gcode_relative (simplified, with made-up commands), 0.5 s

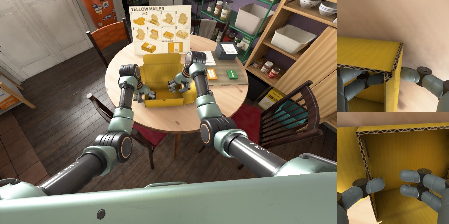R 638 -90 810, 12 29 -95, -2 96 29, 20, tips 0 -20 130, 12 17 130, -12 17 130. L 606 81 770, 7 -19 -98, 2 98 -19, 17, tips 0 18 127, 12 -17 130, -12 -17 130. Base. Camera 120 -4 1395, 54 -4 -84, -8 -100 0

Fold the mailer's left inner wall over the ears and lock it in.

T1 G91 G1 X19.0 Y73.2 Z64.1 A20.9 B1.8 C-4.5 S32.1
T1 M100 (thumb) 0.0 5.7 -3.8
T1 M100 (index) 0.0 2.0 0.0
T1 M100 (middle) 0.0 1.9 0.0
T2 G91 G1 X0.3 Y-0.1 Z-0.2 A0.0 B0.0 C0.0 S0.5
T2 M100 (thumb) 0.0 3.0 2.7
T2 M100 (index) 0.0 -2.0 1.4
T2 M100 (middle) 0.0 -2.6 1.6
